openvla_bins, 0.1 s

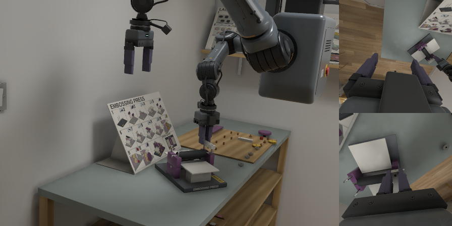R 144 113 1619, -8 97 23, 89 -3 45, 19. L -101 -141 1264, -8 97 23, 47 -17 87, 94. Base. Camera 1459, 8 -97 -23

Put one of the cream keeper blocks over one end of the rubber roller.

128 130 128 128 128 128 1 128 128 128 128 128 128 255 128 128 128
